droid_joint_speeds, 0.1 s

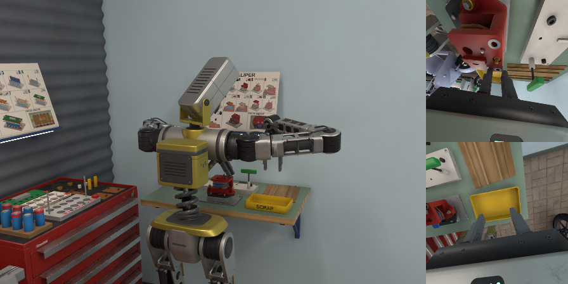R joints 100 70 -86 137 -85 93 -115, 323 -236 181, 14 1 -99, 4 -100 -1, 55. L joints 90 35 -97 111 -73 52 -34, 366 -16 122, -13 -58 -81, 98 -22 0, 19. Torso joints 474. Base. Camera -1371 -723 651, 89 41 -20, 41 -91 -1

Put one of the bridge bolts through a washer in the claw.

[-0.07, -0.47, -0.02, -0.18, -0.10, -0.05, 0.30, 0.73, 0.13, 0.12, 0.12, 0.06, 0.23, 0.37, -0.30, 0.82, 0.000, 0.000, 0.000, 0.00]
